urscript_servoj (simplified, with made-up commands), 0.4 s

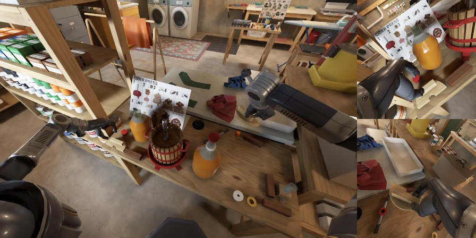R joints 43 87 -84 92 52 -99 116, 566 -259 1063, 19 15 -97, 38 -92 -7, 14, tips 15 34 123, 23 63 125, 6 63 124, -10 43 56, -22 42 51. L joints 75 65 -90 54 116 -58 -63, 517 442 878, 4 -22 -97, -87 47 -14, 39, tips 15 -19 124, 23 -73 125, 6 -74 125, -10 -41 66, -21 -39 59. Torso joints 633. Base. Camera 113 10 1493, 67 8 -74, 12 -99 0
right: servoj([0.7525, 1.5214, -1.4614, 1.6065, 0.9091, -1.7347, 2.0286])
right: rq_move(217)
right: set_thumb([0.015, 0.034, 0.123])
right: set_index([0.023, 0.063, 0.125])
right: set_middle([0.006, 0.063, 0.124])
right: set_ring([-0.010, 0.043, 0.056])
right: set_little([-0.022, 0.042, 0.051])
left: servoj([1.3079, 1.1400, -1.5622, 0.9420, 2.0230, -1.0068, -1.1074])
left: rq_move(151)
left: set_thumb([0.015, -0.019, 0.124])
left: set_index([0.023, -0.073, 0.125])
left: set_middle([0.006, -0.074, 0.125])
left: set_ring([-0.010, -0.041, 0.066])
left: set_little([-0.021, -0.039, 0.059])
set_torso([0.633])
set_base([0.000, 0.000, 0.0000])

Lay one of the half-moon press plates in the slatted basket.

right: servoj([0.5638, 1.6407, -1.3570, 1.5771, 1.0181, -1.7656, 1.8992])
right: rq_move(255)
right: set_thumb([0.018, 0.058, 0.113])
right: set_index([0.021, 0.049, 0.120])
right: set_middle([0.006, 0.051, 0.119])
right: set_ring([-0.011, 0.043, 0.055])
right: set_little([-0.021, 0.041, 0.051])
left: servoj([1.3405, 1.0701, -1.5821, 0.9433, 1.9890, -0.8203, -0.9914])
left: set_middle([0.006, -0.073, 0.125])
left: set_ring([-0.010, -0.040, 0.065])
set_base([0.000, 0.000, 0.0005])
